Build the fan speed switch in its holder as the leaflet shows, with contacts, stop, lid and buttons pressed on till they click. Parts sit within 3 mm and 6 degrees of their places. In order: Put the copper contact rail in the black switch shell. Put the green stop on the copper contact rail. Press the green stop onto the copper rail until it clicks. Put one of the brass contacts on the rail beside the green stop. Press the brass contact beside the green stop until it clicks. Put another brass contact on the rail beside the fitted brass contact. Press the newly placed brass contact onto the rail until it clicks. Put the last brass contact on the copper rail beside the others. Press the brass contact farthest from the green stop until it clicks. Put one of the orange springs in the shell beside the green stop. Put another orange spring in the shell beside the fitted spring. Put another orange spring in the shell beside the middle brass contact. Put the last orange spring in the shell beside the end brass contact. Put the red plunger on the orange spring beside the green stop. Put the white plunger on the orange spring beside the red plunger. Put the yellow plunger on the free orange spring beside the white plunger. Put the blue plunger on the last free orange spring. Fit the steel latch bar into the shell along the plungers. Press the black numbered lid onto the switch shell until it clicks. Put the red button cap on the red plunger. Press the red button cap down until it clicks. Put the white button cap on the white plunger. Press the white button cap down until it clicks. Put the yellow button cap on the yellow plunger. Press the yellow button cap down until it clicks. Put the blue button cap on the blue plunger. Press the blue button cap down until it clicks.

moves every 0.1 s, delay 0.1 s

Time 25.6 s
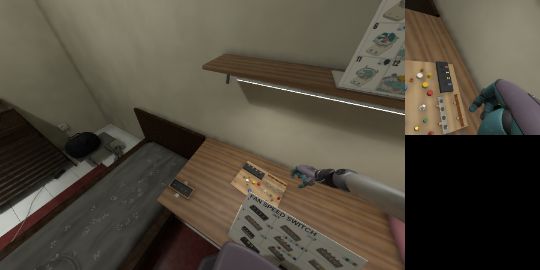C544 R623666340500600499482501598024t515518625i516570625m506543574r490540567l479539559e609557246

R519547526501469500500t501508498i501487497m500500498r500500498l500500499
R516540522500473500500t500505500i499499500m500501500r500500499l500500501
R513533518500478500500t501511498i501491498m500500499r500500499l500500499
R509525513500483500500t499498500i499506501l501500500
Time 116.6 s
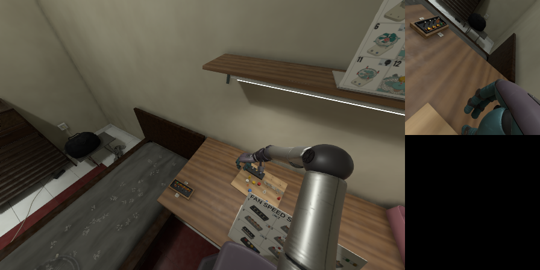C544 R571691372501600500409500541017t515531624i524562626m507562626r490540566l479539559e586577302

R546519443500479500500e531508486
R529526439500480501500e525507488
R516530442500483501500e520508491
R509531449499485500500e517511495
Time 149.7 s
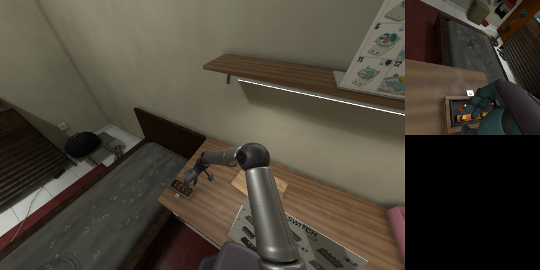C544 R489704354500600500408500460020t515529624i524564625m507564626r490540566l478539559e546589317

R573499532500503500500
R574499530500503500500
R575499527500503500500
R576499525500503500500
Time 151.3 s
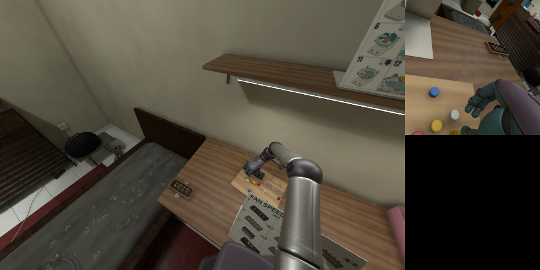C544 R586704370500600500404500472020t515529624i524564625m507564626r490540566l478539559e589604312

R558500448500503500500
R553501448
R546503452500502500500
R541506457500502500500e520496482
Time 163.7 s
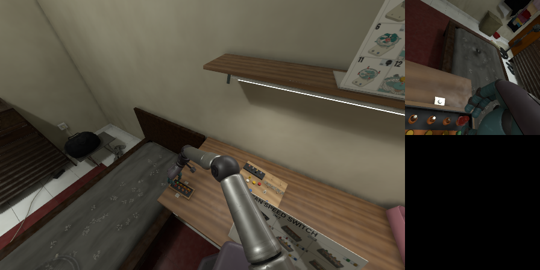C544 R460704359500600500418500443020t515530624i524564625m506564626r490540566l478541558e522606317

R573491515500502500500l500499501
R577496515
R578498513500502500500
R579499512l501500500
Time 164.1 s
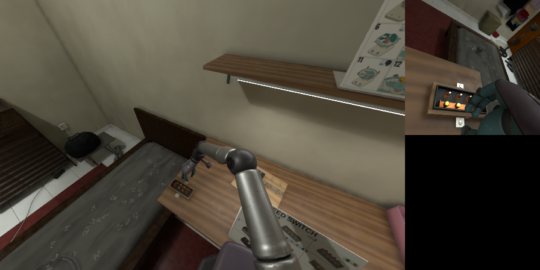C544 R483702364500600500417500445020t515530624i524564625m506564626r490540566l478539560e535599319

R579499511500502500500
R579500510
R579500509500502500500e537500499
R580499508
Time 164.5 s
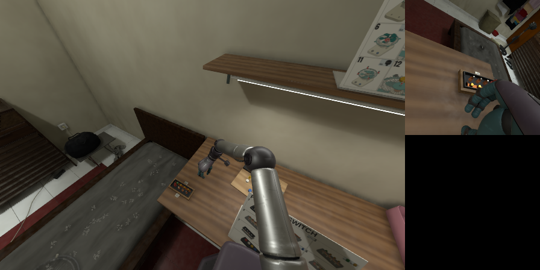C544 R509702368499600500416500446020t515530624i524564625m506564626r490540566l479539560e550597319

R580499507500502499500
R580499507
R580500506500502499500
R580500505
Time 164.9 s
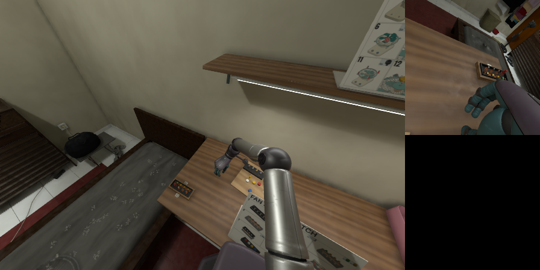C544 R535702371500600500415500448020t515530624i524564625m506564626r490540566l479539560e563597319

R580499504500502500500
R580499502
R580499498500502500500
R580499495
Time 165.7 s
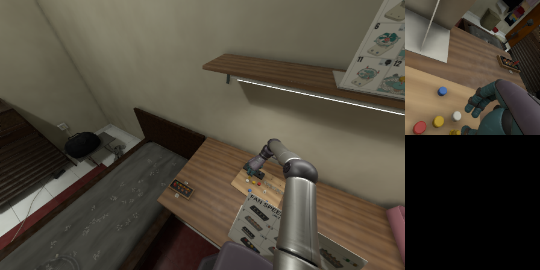C544 R587702370499600500413500451020t515530624i524564625m506564626r490540566l479539560e586607314

R537504451500501499500
R526508452500501499500
R516514461
R510519472500501500500
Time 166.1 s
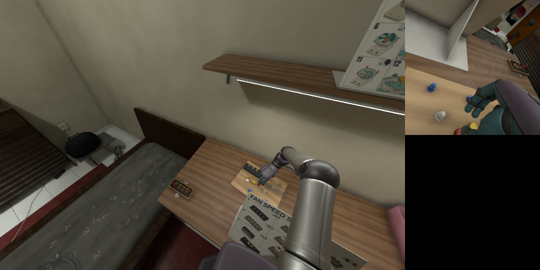C544 R601704354500600500412500453020t515530624i524564625m506564626r490540566l479539560e595598307

R506520483
R503517491
R501510496
hold
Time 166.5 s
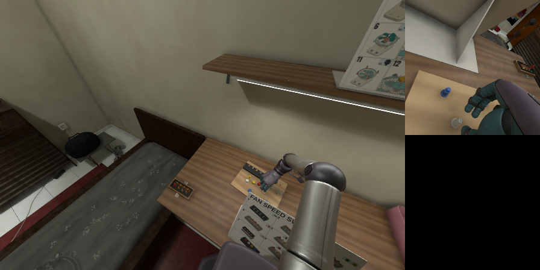C544 R602710349500600500412500453020t515530624i524564625m506564626r490540566l479539560e597600306

hold
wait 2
R500506497
R501512496
R501517495
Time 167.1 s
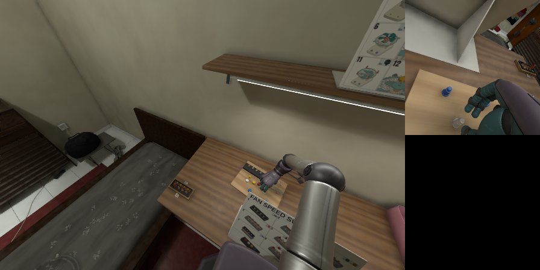C544 R602711349500600500412500453020t515530624i524564625m506564626r490540566l479539560e598602306

R501518496
R500515497
R500511498
hold
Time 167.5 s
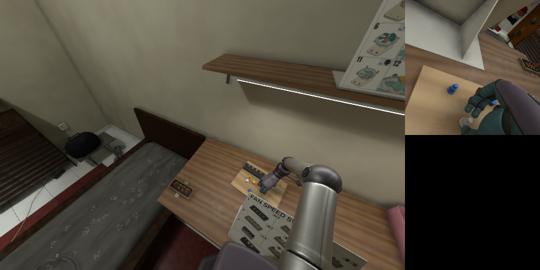C544 R602717348500600500412500453020t515530624i524564625m506564626r490540566l479539560e598606306

hold
hold
hold
Rt500504500i500496500m500494499
hold
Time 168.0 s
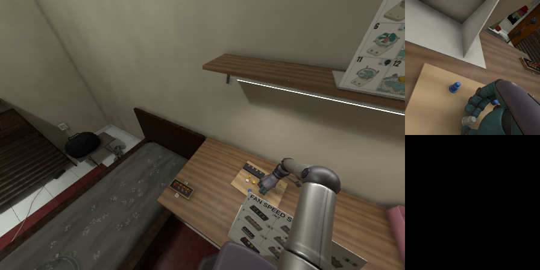C544 R602718348500600500412500453020t515530624i524564625m506564626r490540566l479539560e598606307

Rt500504500i500496500m500495500
Rt500503500i500495500m500496500
Rt500503500m500496500
Rt500504500i500495500m500495500
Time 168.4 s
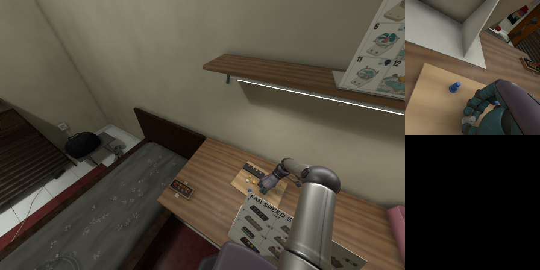C544 R602718348500600500412500453009t515534624i524558625m506557625r490540566l479539560e598606307

Rt500499500i500495500m499500500
Ri499495500m500501500
R500500499t500503499i499499499m500498499
Rt501509498i499499499m500495499r500500498l500500498
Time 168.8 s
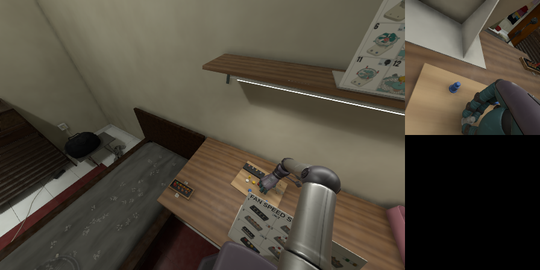C544 R602718348500600500412500453007t515533624i524554626m506556625r490540566l479539560e598606307

R500499499t501508498i500500499m500496499r500500497
R500496499l500500497
R500491499i499498499r500500497
R500483499t500505499r500500497l500500498
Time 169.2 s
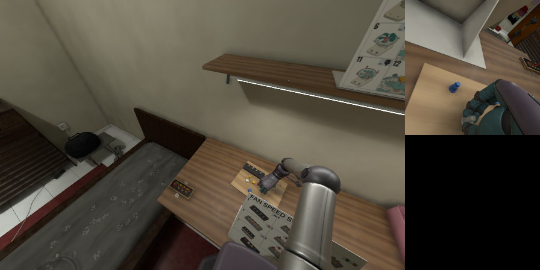C544 R602718348500600500412500453005t516536624i524556625m506555626r490540563l479539557e598606306

R498473503l500501498
R496463508r500501498
R490461522
R483467540500499500500
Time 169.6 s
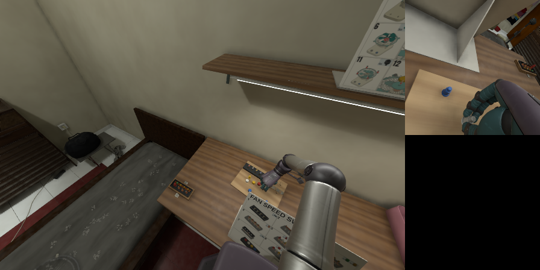C544 R602709350500600501412500453005t516535624i523556625m506555626r490541560l479540555e598601306

R470478552
R455488553499498500500t499506498m500496498l500500499
R441495544500498500500t499507498r499501499
R431498533500498500500
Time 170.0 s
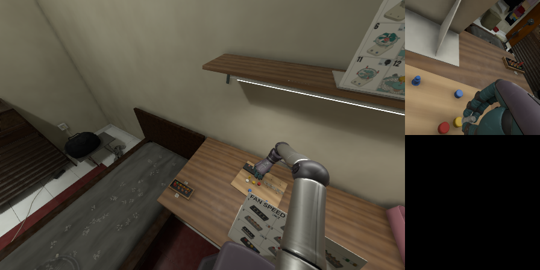C544 R589702368500600500412500452005t515536624i523556625m507555626r490541560l478540554e588606312

R425499523t500507498i500497499m499495498r500501498l500501499e460500517
R423499516500498500500e460496514
R422499510
R421498507501498500500l501500499
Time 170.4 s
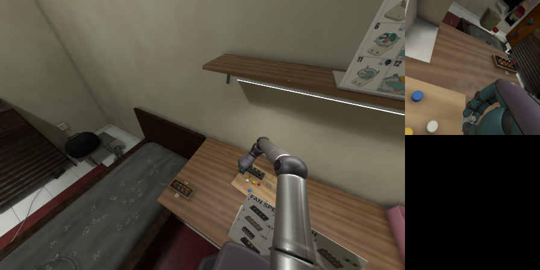C544 R564702375500600499414500450004t515536624i524555625m506555626r490542558l478541553e576605317

R420499503
R420498501501498500500
R420499499
R421499496500498500500
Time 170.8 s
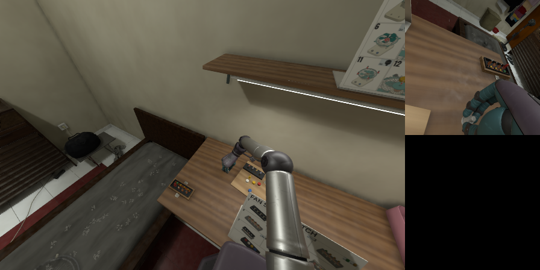C544 R540702376500600500414500448004t515536624i524555625m506555626r490542558l479541552e567602319

R421499493
R421498490500498501500
R421498487
R422498483500498501500e458498499
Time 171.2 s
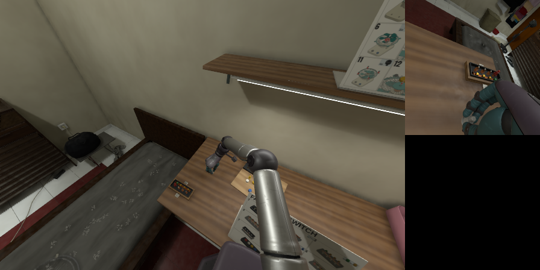C544 R514702374501600500415500447004t515536624i524555625m506555626r490542558l479541552e554601321

R423499479
R425499475501498500500
R428499471
R432499468501498500500
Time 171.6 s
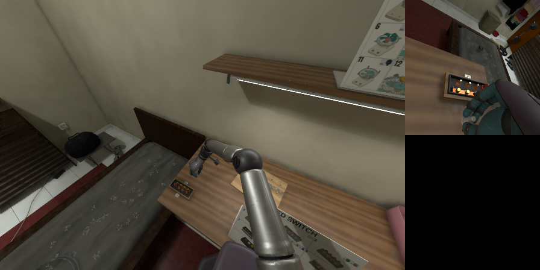C544 R489701367500600500417500445004t515536624i524555625m506555626r490542558l479541552e541600320

R440502468
R447505471
R458510476500499501500
R469515482
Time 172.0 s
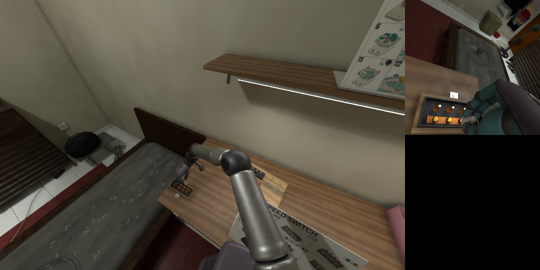C544 R469703358501600500417501444004t515536624i524555625m506555626r490542558l479541552e531598318

R481518488
R490517493
R496512496500500500500
hold
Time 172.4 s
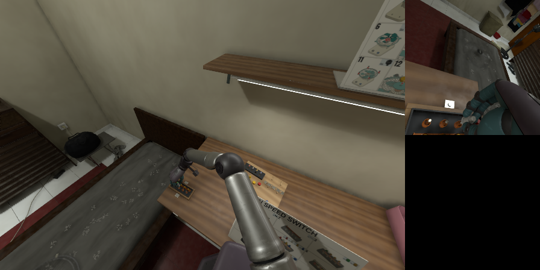C544 R462709354500600500418500443004t515536624i524555625m506555626r490542558l479541552e526603317

R500502498
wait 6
R500499499
R500500499
R500503499t499507498i499498500m500495497
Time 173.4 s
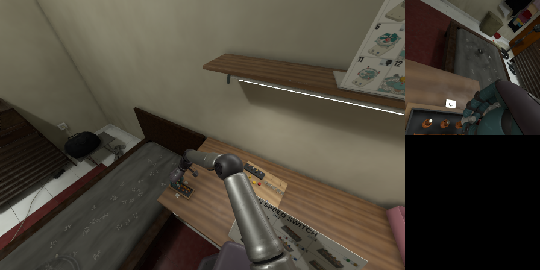C544 R462710354500600500418500443004t515536624i524555625m506555626r490542558l479541552e525604318

R500505499
R500506499
R500506499
R500507498
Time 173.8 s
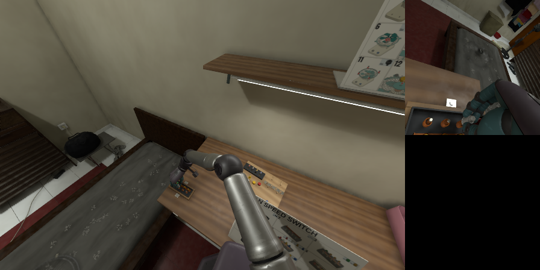C544 R462711354500600500418500443004t515536624i524555626m506554625r490542558l479541552e525606318

R500507498
hold
hold
R501500499
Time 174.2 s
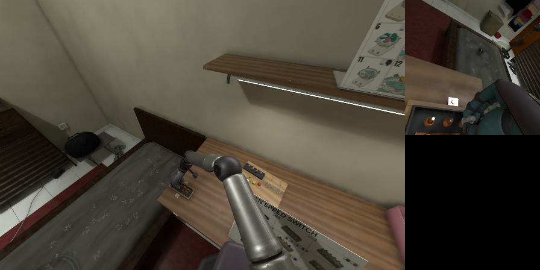C544 R462713354500600500418500443004t515536624i524555626m506554625r490542558l479541552e525607318

hold
hold
hold
Rt500506498m500496498
Rt500502499i500499499m500498499
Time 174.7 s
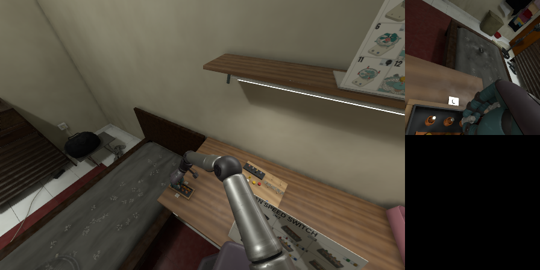C544 R462714354500600500418500443005t515536624i524555626m506554625r490542558l479541552e525607318

Rt500499500i500501500m500501500
Rt500497500i500503500m500503500
Rt500495500i500505500m500505500
Rt500495500i500507500m500507500r500500502l500499502
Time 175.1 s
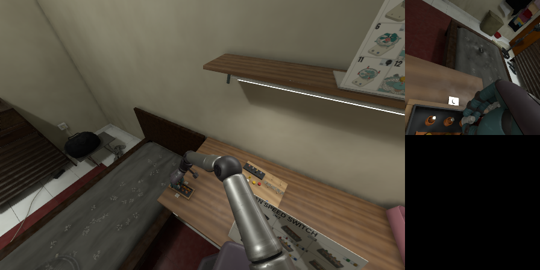C544 R462714354500600500418500443011t515532624i524558625m506558625r490542558l479541552e525607318

Rt500499500i500505500m500505500
Ri500502500r500497504l500499505
R500498499r500497504l500499504
R500489499r500498504l500500503
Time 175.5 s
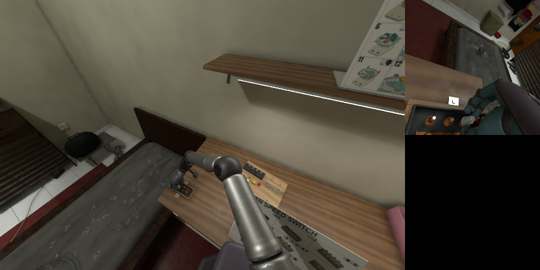C544 R462714354500600500418500443017t515531624i524563625m506563625r490540562l479540557e525607318

R502478499t500498500i500502500m500502500l500500502
R512469500500502500500r500500502e507473497
R526466502500505500500
R547473506500511500500r500501501l500500501
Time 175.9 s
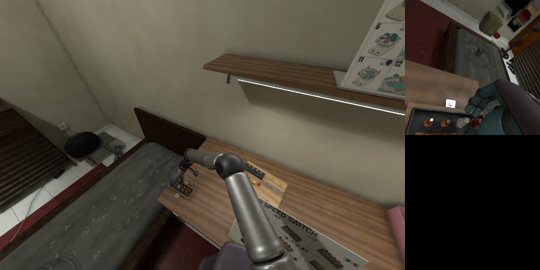C544 R465706355500600500417500445020t515529624i524564625m506564625r490539565l478540559e528599317

R564482509500516500500r500501501
R575492511500519500500l501499501
R579496512500521500500
R580499512500521500500
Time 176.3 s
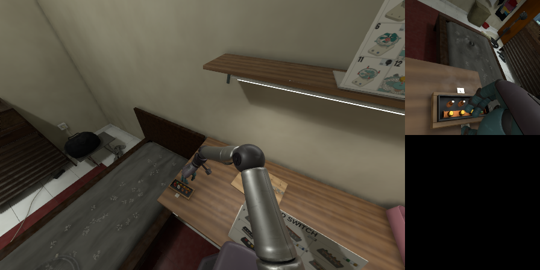C544 R487701358500600500407500462020t515529624i524564625m506565625r490540566l479539560e544589317

R580499512500522500500e549485494
R581499511500521500500
R581499511500521500500
R581499511500521500500
